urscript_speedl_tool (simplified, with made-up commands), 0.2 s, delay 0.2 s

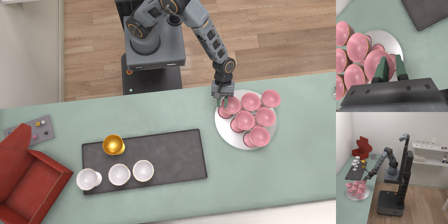R 252 1040 325, 9 74 -66, -97 23 12, 20. Base. Camera 1165, 0 96 26, 100 0 0

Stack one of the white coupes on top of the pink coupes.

speedl(in_tool([0.120, 0.100, -0.027, -0.16, 0.06, 0.20]), a=5)
rq_move(201)
set_base([0.000, 0.000, 0.00])
